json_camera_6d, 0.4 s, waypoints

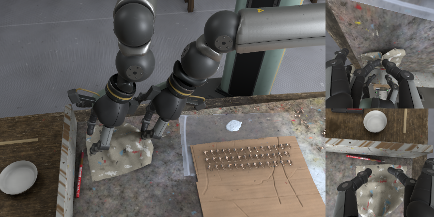R -163 70 770, -47 68 56, -29 -72 64, 37, tips 0 -28 145, 23 101 131, 0 27 147, -23 101 131. L -41 49 791, -49 62 61, 15 75 -65, 0, tips 0 14 146, 23 -78 145, 0 -3 148, -23 -78 145. Camera 716, 0 -66 -75
{"right": {"position": [-0.163, 0.070, 0.770], "rotation": [-0.834, -0.139, -0.535, -0.288, -0.716, 0.636], "gripper": 0.037, "thumb": [0.000, -0.028, 0.145], "index": [0.023, 0.101, 0.131], "middle": [0.000, 0.027, 0.147], "ring": [-0.023, 0.101, 0.131]}, "left": {"position": [-0.041, 0.049, 0.791], "rotation": [0.857, 0.227, 0.463, 0.151, 0.749, -0.645], "gripper": 0.000, "thumb": [0.000, 0.014, 0.146], "index": [0.023, -0.078, 0.145], "middle": [0.000, -0.003, 0.148], "ring": [-0.023, -0.078, 0.145]}}

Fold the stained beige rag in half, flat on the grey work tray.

{"right": {"position": [-0.164, 0.071, 0.770], "rotation": [-0.833, -0.143, -0.535, -0.291, -0.710, 0.642], "gripper": 0.037, "thumb": [0.000, -0.028, 0.145], "index": [0.023, 0.102, 0.130], "middle": [0.000, 0.026, 0.147], "ring": [-0.023, 0.102, 0.130]}, "left": {"position": [-0.040, 0.051, 0.793], "rotation": [0.858, 0.224, 0.463, 0.152, 0.750, -0.644], "gripper": 0.000, "thumb": [0.000, -0.001, 0.140], "index": [0.023, -0.078, 0.145], "middle": [0.000, 0.016, 0.138], "ring": [-0.023, -0.078, 0.145]}}
